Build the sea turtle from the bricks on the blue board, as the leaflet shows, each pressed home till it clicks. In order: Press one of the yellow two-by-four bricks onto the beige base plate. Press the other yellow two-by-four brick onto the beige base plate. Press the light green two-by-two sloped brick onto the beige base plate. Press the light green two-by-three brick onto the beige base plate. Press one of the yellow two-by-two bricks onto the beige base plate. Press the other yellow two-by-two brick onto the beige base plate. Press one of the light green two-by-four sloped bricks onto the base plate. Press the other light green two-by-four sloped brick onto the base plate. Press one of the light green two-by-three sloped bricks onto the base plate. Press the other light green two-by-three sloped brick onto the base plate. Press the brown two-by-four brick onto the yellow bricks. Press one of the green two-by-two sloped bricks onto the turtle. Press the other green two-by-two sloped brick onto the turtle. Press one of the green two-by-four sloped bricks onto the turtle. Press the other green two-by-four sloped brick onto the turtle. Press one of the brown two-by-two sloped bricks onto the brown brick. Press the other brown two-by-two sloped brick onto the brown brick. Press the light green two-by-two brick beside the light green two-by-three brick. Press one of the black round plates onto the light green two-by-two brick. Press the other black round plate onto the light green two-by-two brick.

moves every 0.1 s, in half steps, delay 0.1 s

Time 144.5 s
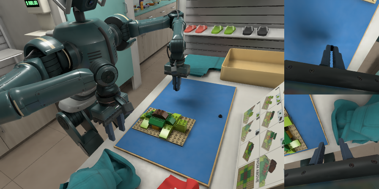C532 R473606356500600500445500416038e406553320 L533620437500600501414499552008e545552506

L498490360
L498488360
L499490363
L499492368
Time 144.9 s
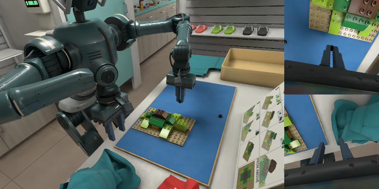C532 R473606356500600500445500416038e406553320 L533618407500600501414499552008e543553477

L500500390
L501508426
L504512462
L504508486
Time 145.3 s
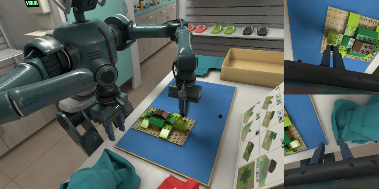C532 R473606356500600500445500416038e406553320 L532618387500600501414500552008e537555461

hold
hold
L502500501
hold
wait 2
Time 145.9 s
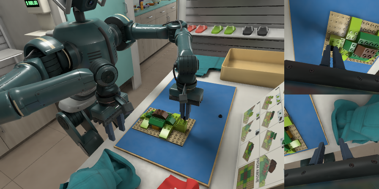C532 R473606356500600500445500416038e406554320 L533619386500600500414500552008e537555461

L502504501
L502510501
L502512501502500501500
L500510500
L500508500
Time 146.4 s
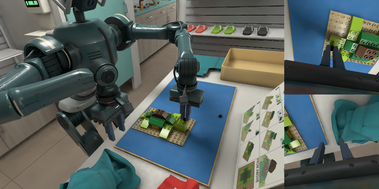C532 R473606356500600500445500416038e406554320 L533621387500600501414499552008e537556460

L500508500
L500512500
L500516500
L500520500
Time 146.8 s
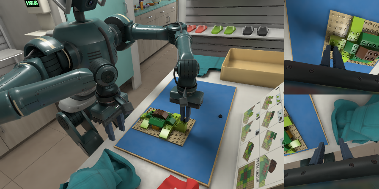C532 R473606356500600500445500416038e406553320 L533622387500600501414499552008e537557460

L500520500
L500522500
L500520500
L500512500
L500504500
L500502500
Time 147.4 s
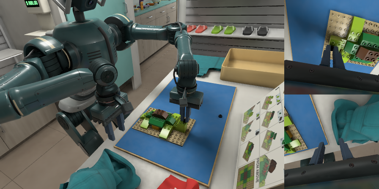C532 R472606356500600500445500416038e406554320 L533622387500600501414500552008e537557460

hold
hold
L500502500500500500510
L500502500500500500508
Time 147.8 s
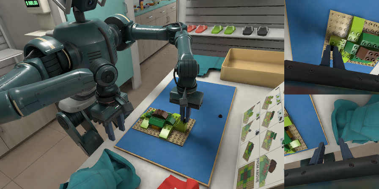C532 R473606356500600500445500416038e406554320 L533622387500600501414499552012e537557460

hold
hold
L502488501
L504468502
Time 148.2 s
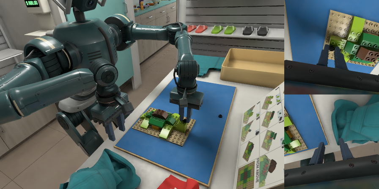C532 R473606356500600500445500416038e406554320 L533622387500600501414499552016e537557460

L526458510
L565464526
L601488540
L620516546
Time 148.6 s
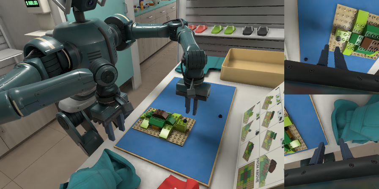C532 R473606356500600500445500416038e406553320 L545615391500600501414499552016e539554465

L625536549
L622542550498500499500
L602536542
L570530530
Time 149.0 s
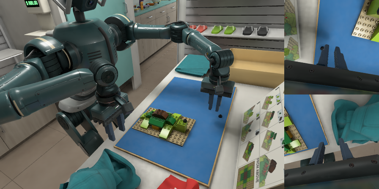C532 R473606356500600500445500416038e406554320 L570623401499600500414499552016e541559470

L537520515
L515510505
hold
hold
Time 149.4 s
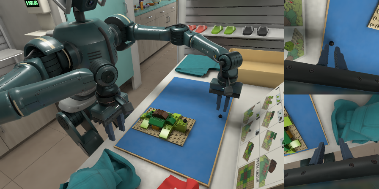C532 R473606356500600500445500416038e406553320 L575626403500600500414500552016e541561469

hold
hold
hold
L498498499
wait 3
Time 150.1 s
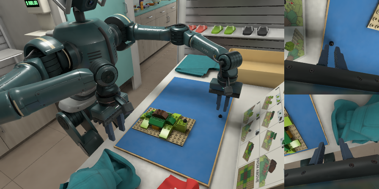C532 R473606356500600500445500416038e406553320 L574625403500600500414500552016e541560469

L502512501500500500497
L501522503
L501532503
L502534501
L500530500
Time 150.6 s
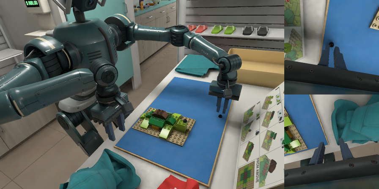C532 R473606356500600500445500416038e406553320 L575630403500600500414500552013e541563469

L499518497
L500508500
L500504500
hold
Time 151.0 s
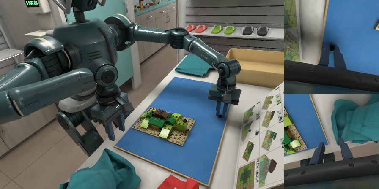C532 R473606356500600500445500416038e406553320 L575634403500600500414500552013e540565469

hold
hold
L500500500500500500487
hold
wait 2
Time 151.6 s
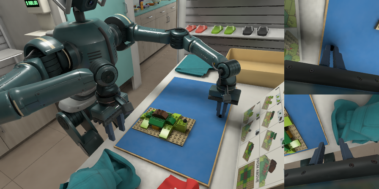C532 R473606356500600500445500416038e406554320 L575633403500600500414500552008e540565469

L500498500
L498486499
L491470496
L467454485
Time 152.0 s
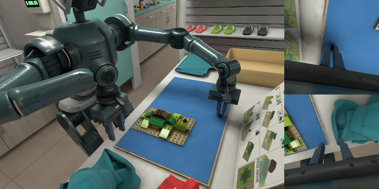C532 R473606356500600500445500416038e406554320 L574632403500600500414500552008e541563469

L441446471
L415454461
Re500502500 L398468453e492472479
L391476450
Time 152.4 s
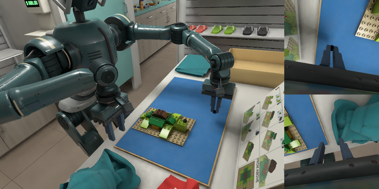C532 R473606356500600500445500416038e406554320 L561622397500600500414500552008e540557468

L391478450
L396480452
L407486457
L434496467
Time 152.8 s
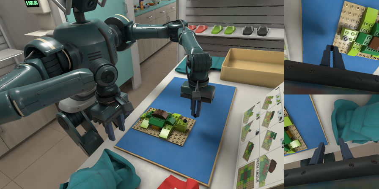C532 R473606356500600500445500416038e406554320 L539618387500600500414500552008e537554460

L461506480
L484508492
hold
hold
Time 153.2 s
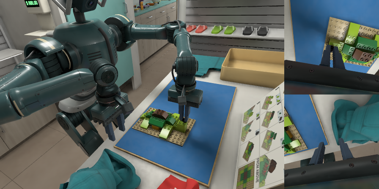C532 R473606356500600500445500416038e406554321 L531618383500600500414500552008e535555457

L500500500
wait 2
L500506500
L499512502
L499514502503500499500
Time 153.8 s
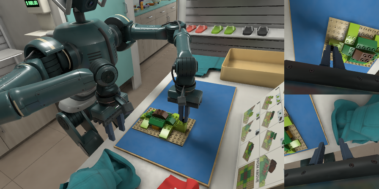C532 R473606356500600500445500416038e406554321 L531619383500600500414500552008e535555457

L500512500
L500510500500500500500
L502510501
L502512501
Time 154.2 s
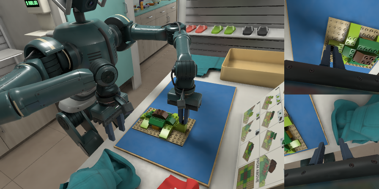C532 R473606356500600500445500416038e406554320 L531621383500600500414500552008e535556457

L502518501
L502524501
L502528501
L502530501
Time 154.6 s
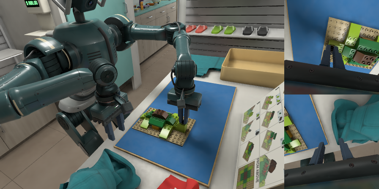C532 R472606356500600500445500416038e406554321 L531621383501600500414501552008e535556457

L502528501
L502520501
L502512501
L502510501
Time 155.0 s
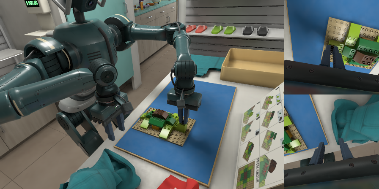C532 R472606356500600500445500416038e406554321 L531621383500600500414500552008e535556457

hold
hold
L502506501
L502500501
L502498501
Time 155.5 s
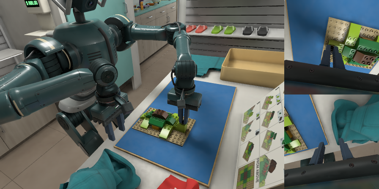C532 R473606356500600500445500416038e406554320 L531621383500600500414500552008e535556457

L502496501
L500496500
hold
hold
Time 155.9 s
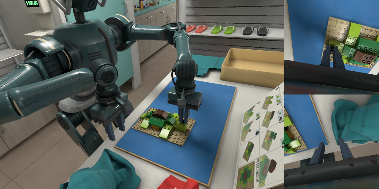C532 R473606356500600500445500416038e406554321 L531621383500600501414500552008e535556457

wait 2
L500500500494500504500
L499500502488500508500
L501504503
L502506501495500502500
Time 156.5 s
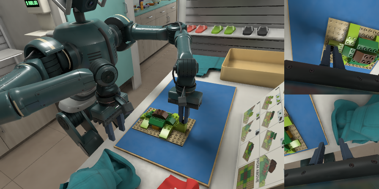C532 R473606356500600500445500416038e406554320 L531621384497600495414500552008e537557461

L501508498
L500506500
L500508500
L500510500
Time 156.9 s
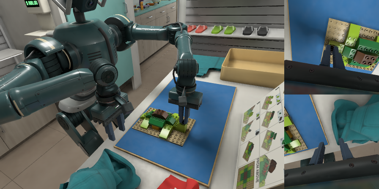C532 R473606356500600500445500416038e406554321 L531622383497600494414501552008e537557461

hold
L500504500
hold
hold
L500500500
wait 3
L500500500500500500510
L500500500500500500507
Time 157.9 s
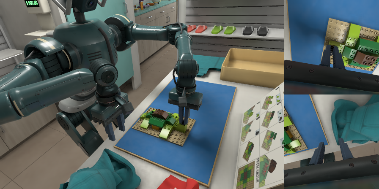C532 R473606356500600500445500416038e406554321 L531622383497600494414500552011e537558461

hold
hold
L500498500
L500492500
L500488500
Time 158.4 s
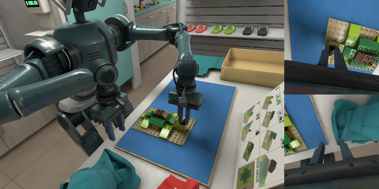C532 R473606356500600500445500416038e406554321 L531622383497600494414500552015e537557461

L500486500
L500490500
hold
hold
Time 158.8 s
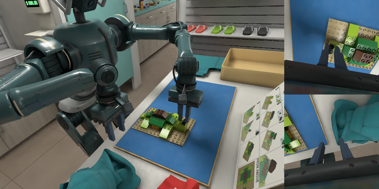C532 R473606356500600500445500416038e406554321 L531620383497600494414500552015e537556461

L500500500500500500485
hold
hold
hold
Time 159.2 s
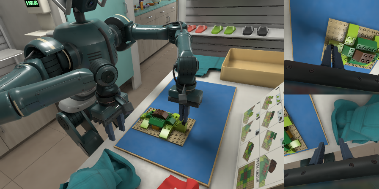C532 R473606356500600500445500416038e406554321 L531619383497600494414500552000e537556461

hold
L500502500506500496500
L501504498511500494500
L499514497511500494500
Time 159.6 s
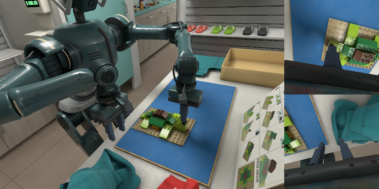C532 R473606356500600500445500416038e406554321 L531620383498600497414500552000e536556459

L498526499
L500530500
L501534503
L501538503
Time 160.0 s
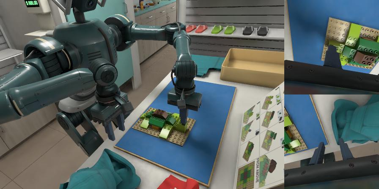C532 R472605356500600500445500416038e406554321 L531621383501600500414501552000e535556457

L501536503
L501518503
L501496503
L499488502
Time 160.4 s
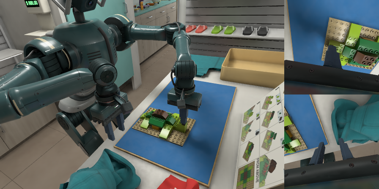C532 R472606356500600500445500416038e406554320 L531621383501600500414500552000e535556457

hold
hold
hold
L502484505500500500540
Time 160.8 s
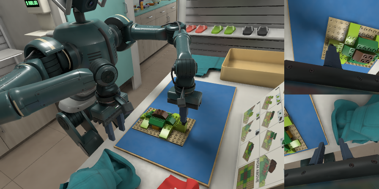C532 R473606356500600500445500416038e406554321 L531620383500600501414500552000e535556457

L506468516
L518458548
L529460581
L537468607
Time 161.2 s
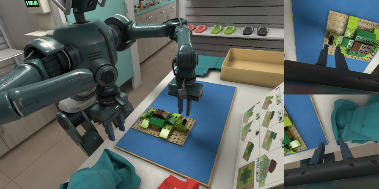C532 R473606356500600500445500416038e406554320 L534612392501600500414500552028e540551467

L541474618
L541480622
L541480622
L539482617
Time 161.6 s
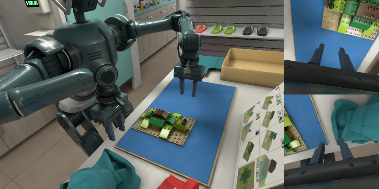C532 R473606356500600500445500416038e406554321 L542608417500600500414500552040e545549492

L537484607500502500500e496492610
L527492581e492492580
L518500552
L509502524
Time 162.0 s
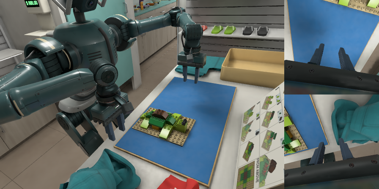C532 R473606356500600500445500416038e406554321 L548606435500600500415501552040e544548510

hold
hold
hold
hold
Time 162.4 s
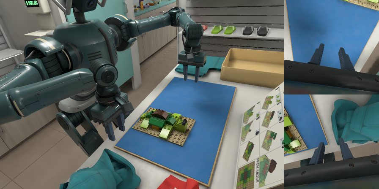C532 R473606356500600500445500416038e406554321 L549606436500600500415500552040e544548511

hold
hold
hold
hold
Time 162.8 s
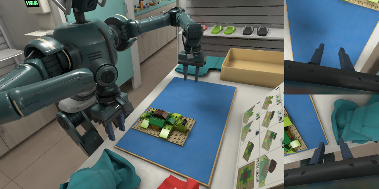C532 R473606356500600500445500416038e406554321 L549606436500600500415500552040e544548511

hold
hold
hold
hold
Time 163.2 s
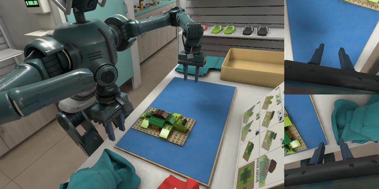C532 R473606356500600500445500416038e406554320 L549606436500600500415500552040e544548511

done
